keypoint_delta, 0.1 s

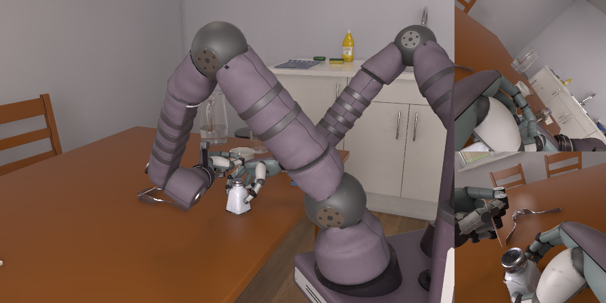R 18 499 1157, -53 64 -56, -73 0 69, 42, tips 15 10 140, 24 67 141, 6 68 141, -9 36 58, -23 35 52. L 26 386 1158, 84 7 54, 54 0 -84, 0, tips 17 -34 121, 18 -45 123, 7 -36 68, -9 -35 60, -23 -35 54. Camera 540, -1 30 95, 100 3 0

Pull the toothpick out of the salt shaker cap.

R500500500489501510511500490t501520497i499490497m500488496r500500500l500500500 L500497500500499500500499500t500497499i500503498m500500500r500500500l500500500
